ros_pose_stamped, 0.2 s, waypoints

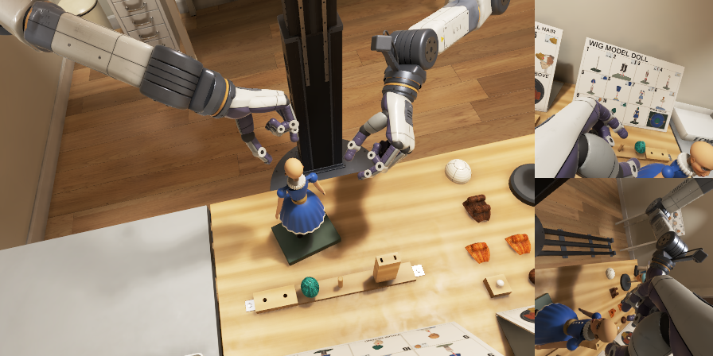R 419 -162 317, 41 24 -88, -54 84 -3, 30, tips 15 16 124, 15 77 125, 6 44 74, -10 40 66, -21 39 59. L 450 -34 254, 19 -79 -59, -97 -25 2, 17, tips 15 -24 124, 15 -69 125, 6 -44 74, -10 -40 66, -21 -39 60. Base. Camera 854 -172 861, -57 -3 -82, 16 97 -15
right_pose: {position: {x: 0.4191, y: -0.1619, z: 0.3169}, orientation: {x: -0.278, y: 0.929, z: 0.056, w: 0.239}}
right_gripper: {position: 0.0296}
right_thumb: {thumb_x: 0.0152, thumb_y: 0.0159, thumb_z: 0.1244}
right_index: {index_x: 0.0150, index_y: 0.0774, index_z: 0.1254}
right_middle: {middle_x: 0.0061, middle_y: 0.0437, middle_z: 0.0742}
right_ring: {ring_x: -0.0098, ring_y: 0.0402, ring_z: 0.0659}
right_little: {little_x: -0.0214, little_y: 0.0390, little_z: 0.0595}
left_pose: {position: {x: 0.4499, y: -0.0341, z: 0.2539}, orientation: {x: 0.707, y: -0.542, z: 0.355, w: 0.284}}
left_gripper: {position: 0.0170}
left_thumb: {thumb_x: 0.0154, thumb_y: -0.0244, thumb_z: 0.1241}
left_index: {index_x: 0.0151, index_y: -0.0693, index_z: 0.1252}
left_middle: {middle_x: 0.0062, middle_y: -0.0436, middle_z: 0.0739}
left_ring: {ring_x: -0.0096, ring_y: -0.0398, ring_z: 0.0659}
left_little: {little_x: -0.0212, little_y: -0.0394, little_z: 0.0597}
base: {forward: 0.0000, left: 0.0000, turn_left: 0.000}

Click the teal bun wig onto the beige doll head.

right_pose: {position: {x: 0.4191, y: -0.1625, z: 0.3168}, orientation: {x: -0.278, y: 0.929, z: 0.056, w: 0.239}}
right_gripper: {position: 0.0293}
right_thumb: {thumb_x: 0.0153, thumb_y: 0.0152, thumb_z: 0.1244}
right_index: {index_x: 0.0150, index_y: 0.0779, index_z: 0.1253}
right_middle: {middle_x: 0.0060, middle_y: 0.0438, middle_z: 0.0743}
right_ring: {ring_x: -0.0098, ring_y: 0.0403, ring_z: 0.0658}
right_little: {little_x: -0.0210, little_y: 0.0390, little_z: 0.0593}
left_pose: {position: {x: 0.4499, y: -0.0251, z: 0.2538}, orientation: {x: 0.707, y: -0.542, z: 0.354, w: 0.283}}
left_thumb: {thumb_x: 0.0152, thumb_y: -0.0245, thumb_z: 0.1241}
left_index: {index_x: 0.0154, index_y: -0.0697, index_z: 0.1252}
left_middle: {middle_x: 0.0061, middle_y: -0.0437, middle_z: 0.0740}
left_ring: {ring_x: -0.0097, ring_y: -0.0398, ring_z: 0.0658}
left_little: {little_x: -0.0208, little_y: -0.0394, little_z: 0.0591}
base: {forward: 0.0000, left: -0.0075, turn_left: 0.000}
